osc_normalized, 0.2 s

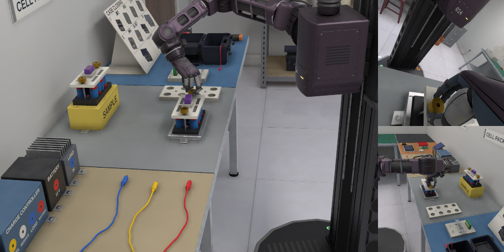R 429 -184 879, 0 0 -100, -67 74 0, 23, tips 13 19 105, 20 55 106, 5 55 105, -9 34 55, -18 33 50. Base. Camera 519 1373 1562, -4 -89 -46, -100 7 -5

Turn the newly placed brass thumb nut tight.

[0.002, -0.002, -0.004, -0.014, 0.001, -0.589, 0.60, -0.001, 0.046, -0.006, -0.003, -0.033, -0.009, 0.000, 0.004, -0.004, 0.000, 0.000, 0.000, 0.000, 0.000, 0.000, 0.000, 0.000, 0.000]
